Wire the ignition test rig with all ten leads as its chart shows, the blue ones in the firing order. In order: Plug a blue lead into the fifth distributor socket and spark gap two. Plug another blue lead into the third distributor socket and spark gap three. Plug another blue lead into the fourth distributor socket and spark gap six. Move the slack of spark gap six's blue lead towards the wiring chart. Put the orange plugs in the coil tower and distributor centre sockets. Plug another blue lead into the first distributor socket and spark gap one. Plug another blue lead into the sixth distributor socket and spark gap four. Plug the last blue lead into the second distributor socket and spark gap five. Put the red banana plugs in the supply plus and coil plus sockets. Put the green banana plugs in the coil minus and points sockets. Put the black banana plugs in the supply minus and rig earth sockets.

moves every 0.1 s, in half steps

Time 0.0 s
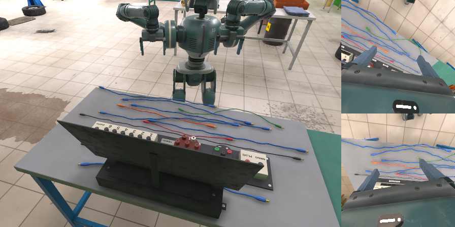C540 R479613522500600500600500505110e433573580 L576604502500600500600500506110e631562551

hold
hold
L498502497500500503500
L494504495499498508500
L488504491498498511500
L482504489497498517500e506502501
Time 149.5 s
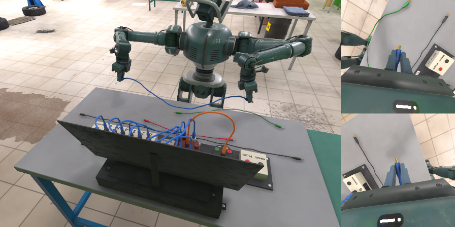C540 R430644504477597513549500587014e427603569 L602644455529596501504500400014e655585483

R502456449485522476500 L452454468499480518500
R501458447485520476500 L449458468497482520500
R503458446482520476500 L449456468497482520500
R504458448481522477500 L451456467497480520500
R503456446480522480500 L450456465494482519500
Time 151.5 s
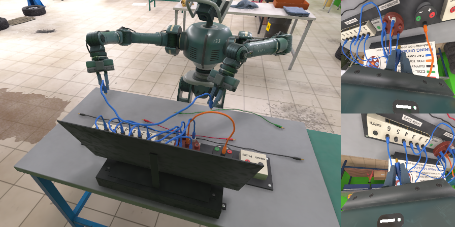C540 R429620441513586450597500525014e436597539 L544620412464586465570500429014e626581473

R511596465481500494500 L475594473485500513500e509542486
R511596467481500494500 L475596473485500513500e501544484
R509594468482500496500 L474592475486500515500e493546483
R509588468485500496500 L476586478489500513500
R509580471488500497500 L480578480492500509500
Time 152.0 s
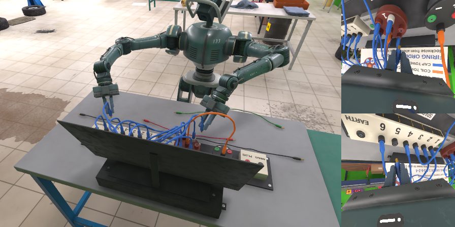C540 R431648431517574435597500525014e434611540 L536648405453575454570500429014e626593468

R507562480490500497500e504528495 L485562483494500505500
R505546486494500499500e505518489 L487546489495500504500
R501530492e505512489 L494530495
R501518494 L498518497
R502506499 L499508498
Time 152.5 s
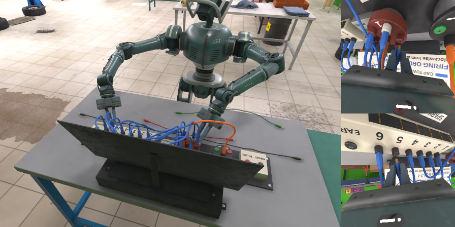C540 R432660427518571432597500525014e435616538 L534659402450572451570500429014e622600467

hold
R500500500
hold
hold
hold
R500504500 L500502500
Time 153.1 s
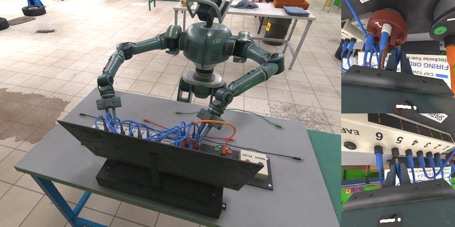C540 R432660427517571432597500525014e435616538 L533660402451572451570500429014e622600467

R500508500 L500506500
R500510503 L498512501
R500512503 L498514501
R498516501 L500514500
R500516500 L500514500
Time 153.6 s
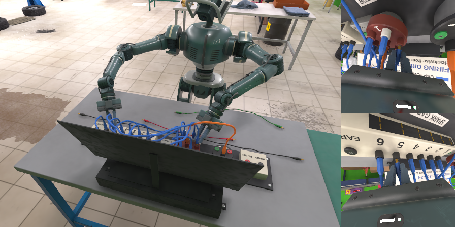C540 R432664427517571432597500525014e435618538 L533663402450572451570500429014e622602466

R502514499 L500514500
R500516500 L500516500
R500516500 L500516500
hold
hold
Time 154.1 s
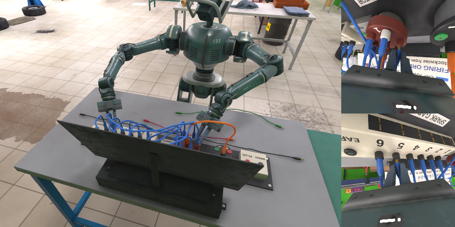C540 R432664427517570431597500525014e435618538 L533663402450571450570500429014e622603466

R500526500 L500524500
R500536500 L500534500e494508499
R501542502 L500542500e492508499
R500548503504498499500 L501548502
R500556503 L503556500
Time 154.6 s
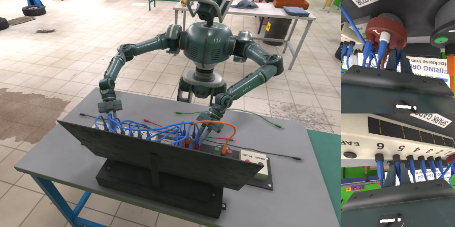C540 R432665427518567428597501525014e435620539 L533665402448568448570499429014e621603466

R500562503 L503560500
L503560500
R499550506 L504552502
R500526503 L503526500
R500504500 L500504500
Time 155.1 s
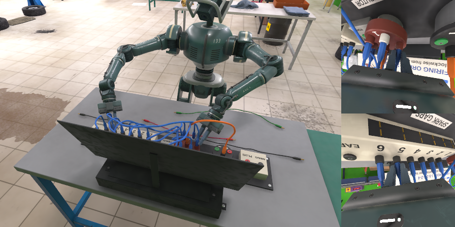C540 R432667427518569430597500525014e435621539 L533666402449570450570500429014e622604466

R500498500 L500498500
hold
hold
hold
R501498502501500502510 L500498500500500500510
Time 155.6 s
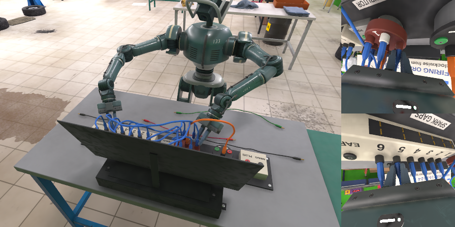C540 R432667427518571432597500525014e435620538 L533666402450572451570500429015e621603466

hold
hold
hold
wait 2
R499494506 L505494504
R495486514 L512484509
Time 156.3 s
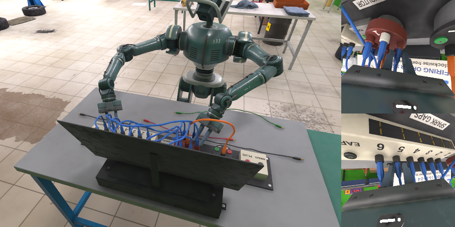C540 R432666427518571432597500525024e435619539 L533665402450572451570500429024e622603466

R492472526 L520470520
R490458537e480474540 L527460530e538466512
R488448551502500499500 L539450536502502499500e550460518
R489446563503498500508 L549446543503504498508
R494456569507492502500 L557456550504508495500
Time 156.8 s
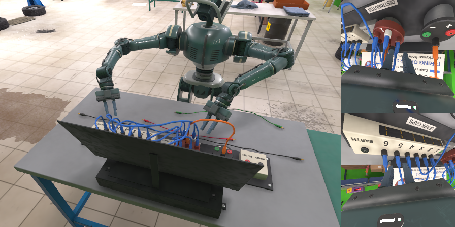C540 R430654439518572432597500526030e429613551 L543653411450572452569500428029e634594470

R500470572511486502500 L563470553507514492500
R509488570515482504500 L571490552511520487500
R518504571518478507500 L575506552513524483500
R519512573522474509500 L578514552514528482500e560506531
R519514573522472509500 L579518554513530481500e552506531
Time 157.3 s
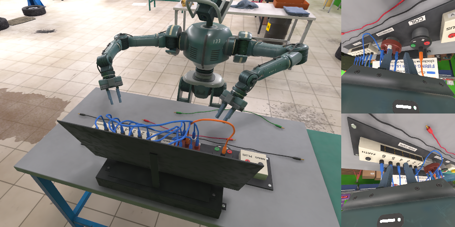C540 R433651459524582448590500543032e427611563 L562651425452582469555500416032e653593479

R520516572520474510500 L581520552512530479500
R521516569521474512500 L578518549511528477500
R522516561522476513500 L569518544511526477500
R523516548522478516500e502490499 L556520536511526475500
R526518528523480518500e503486480 L537520523510522470500
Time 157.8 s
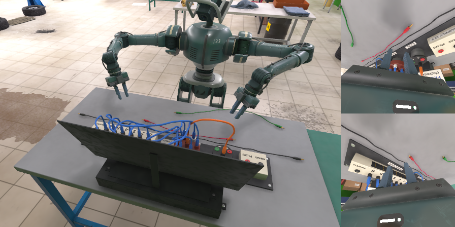C540 R439656477523593471578500563032e426610567 L582655438465593488531500405032e663595485

R532520509524482519500 L517522510509518468500
R534520495524484522500 L503522500509516468500
R533518488523486525500 L495522496508514467500e436476463
R534518485523488525500 L491522494505514466500
R533518484523488525500 L491520492505514466500
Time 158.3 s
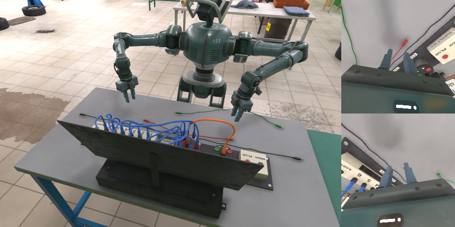C540 R447660476507599493569500573032e429607552 L583660439490600498517500401032e649590477

R534518482522486526500 L491520492505514466500
R534516482522486526500 L491520492504514468500
R534516482520488527500 L491518492501514467500
R534516482519488526500 L491516492500514466500
R534516482519486526500 L491516492500514466500
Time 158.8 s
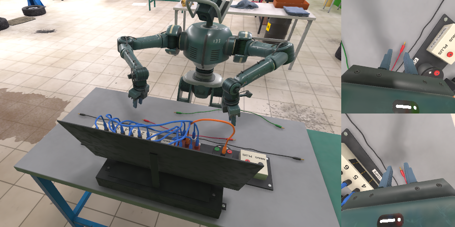C540 R458666471479597515558500581032e439605531 L581666436526597500502500400032e629590470

R531514482518486529500 L491516492501512467500e422502488
R533514481517488530500 L490518490500512466500
R535514480516488528500 L490516490498514467500
R535514480516486528500e569496439 L492516489496514468500
R532514479516486528500e576492442 L492516489496514468500
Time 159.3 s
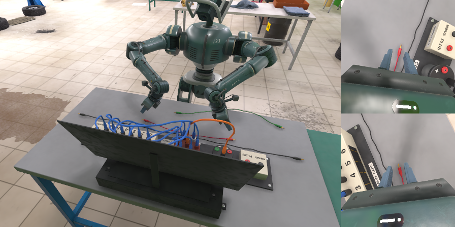C540 R466670466454585525549500587032e456606513 L578670433552585495491500400032e608593468

R529516482512490526500e571504451 L491520492496512471500
R524522485509492523500 L491526492495510476500
R517528490506494515500 L494528495497508485500
R511530495504496509500 L496528498498504491500
R503524498 L499524498499502496500
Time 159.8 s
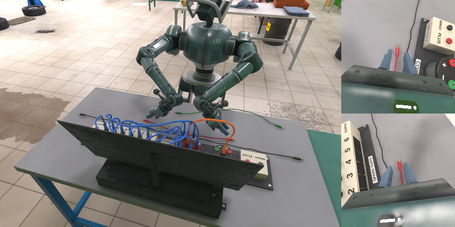C540 R473676462435571529541500591032e470610504 L576677431569571487481500402032e596600468

R500518500500498500500 L500518500
R500510500 L500510500
hold
hold
hold
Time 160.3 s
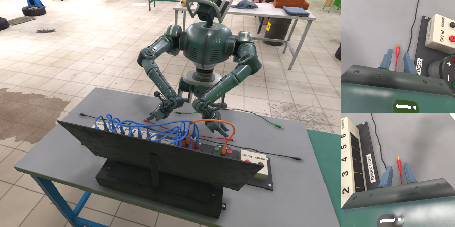C540 R473679462435571528540500591032e470611504 L576680431569571487481500402032e595602468

R492506503 L510508497500496500500
R483514507500502500500 L521516495500494500500
R477526512 L528528494500494500500e523530491
R474534512500502500500 L528536494500494500500e526540491
R482534509 L519534496e514534495
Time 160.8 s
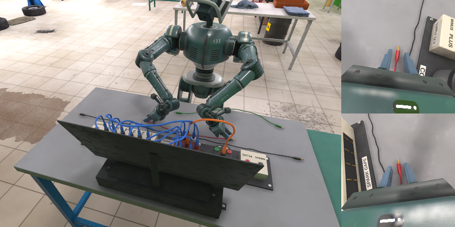C540 R468684464435570529542500591032e468614505 L582685430570571490485500401032e599608467

R491528504 L506526498500498500500e500518500
R497518502 L502516499e497512500
R500510500 L501508502
R502504499
L500502500
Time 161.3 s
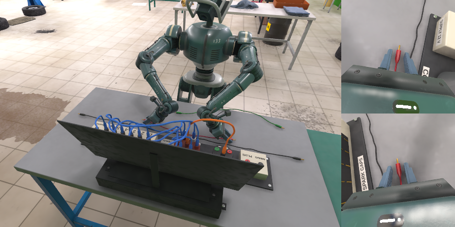C540 R467688464435570529542501591032e468616505 L583689430570571490486500401032e599611467

R500502500502500499468 L500502500500500500468
hold
hold
hold
hold
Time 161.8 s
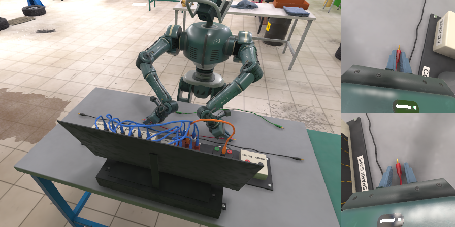C540 R467688464435570530542500591030e468616505 L582689430570571490486500401012e599611467

hold
hold
hold
hold
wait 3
R503496500 L499494498
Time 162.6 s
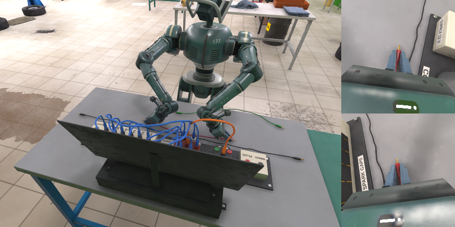C540 R467688464435570530542500591012e468616505 L582689430570571491486500401012e599611467

R504486499499502498500 L497484500
R506470498496504495500 L496470501499498506500
R509456498496508491500 L494458502500496510500
R514444499492512486500 L496446501502494516500
R519440499490516483500e479460513 L494440502503492520500
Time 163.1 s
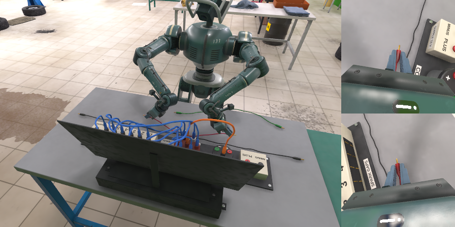C540 R470678464444577530548501588012e464611507 L581678430563577493490500401012e604604466

R522436499487520479500e481454514 L496434501503490525500e544450502
R522436499486522478500e482448516 L497434502503490528500
R520436497486522478500e481452519 L494436502503490528500
R522438496483524477500 L496438501502488526500
R528442494482524479500 L494440499500488527500
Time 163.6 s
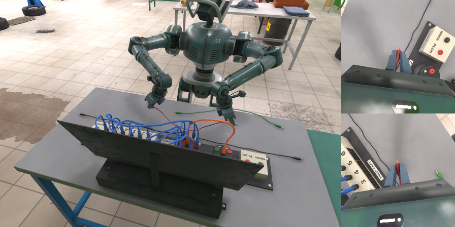C540 R476660463468591527566501575012e458598512 L580661430542591500500500400012e617593468

R532446494483522480500 L493444500500488527500
R543454491481522481500 L492452499500490527500
R552464489481524481500 L490462497499490526500
R558470487480524483500e498484507 L489470498497488527500
R563476488478524484500 L489474498497488527500
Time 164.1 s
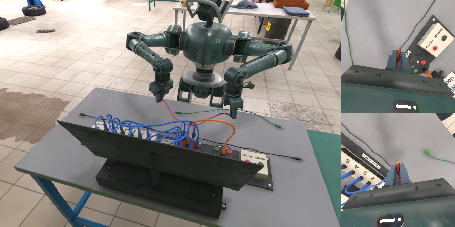C540 R490649460489598514581500559012e455594516 L577650430517598502511500401012e629589470

R567478486479522485500 L490476497497488527500
R567476486478522487500 L489474495496488525500e534494512
R565476484476524488500 L488474497496488525500e532490514
R564476485475524486500 L489474498495488526500e535498511
R564476485476524488500e505496496 L488474497495490526500
